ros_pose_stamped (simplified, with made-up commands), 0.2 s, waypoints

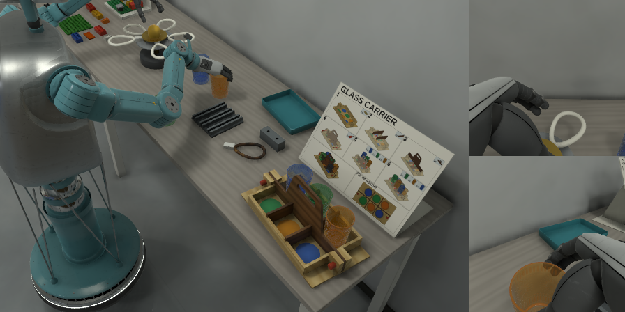R 676 -43 96, 54 29 -79, 49 -87 1, 70, tips 15 5 125, 21 90 125, 4 90 125. L 600 299 231, 22 -60 -77, -94 -34 0, 91, tips 15 6 124, 21 -99 126, 4 -100 125. Base. Camera -185 -1230 1086, 44 56 -70, 79 -61 1
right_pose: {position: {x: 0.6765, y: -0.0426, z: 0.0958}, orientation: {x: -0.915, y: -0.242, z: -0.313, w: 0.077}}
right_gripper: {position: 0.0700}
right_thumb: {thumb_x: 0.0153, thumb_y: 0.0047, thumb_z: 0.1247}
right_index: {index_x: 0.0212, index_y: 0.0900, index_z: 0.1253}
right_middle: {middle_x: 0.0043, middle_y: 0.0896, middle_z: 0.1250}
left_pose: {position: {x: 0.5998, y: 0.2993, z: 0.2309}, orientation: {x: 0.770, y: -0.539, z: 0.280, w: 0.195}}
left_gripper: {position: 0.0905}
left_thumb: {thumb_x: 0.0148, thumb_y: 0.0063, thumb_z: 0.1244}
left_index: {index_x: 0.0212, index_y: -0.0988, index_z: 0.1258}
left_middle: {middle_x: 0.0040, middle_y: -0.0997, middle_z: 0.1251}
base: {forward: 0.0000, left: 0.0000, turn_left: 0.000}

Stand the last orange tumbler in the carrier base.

right_pose: {position: {x: 0.6764, y: -0.0424, z: 0.0962}, orientation: {x: -0.915, y: -0.242, z: -0.313, w: 0.077}}
right_gripper: {position: 0.0551}
right_thumb: {thumb_x: 0.0153, thumb_y: 0.0177, thumb_z: 0.1247}
right_index: {index_x: 0.0212, index_y: 0.0810, index_z: 0.1253}
right_middle: {middle_x: 0.0043, middle_y: 0.0849, middle_z: 0.1248}
left_pose: {position: {x: 0.5998, y: 0.2994, z: 0.2309}, orientation: {x: 0.770, y: -0.539, z: 0.280, w: 0.195}}
left_gripper: {position: 0.0904}
left_thumb: {thumb_x: 0.0149, thumb_y: 0.0061, thumb_z: 0.1244}
left_index: {index_x: 0.0212, index_y: -0.0994, index_z: 0.1259}
left_middle: {middle_x: 0.0041, middle_y: -0.1000, middle_z: 0.1250}
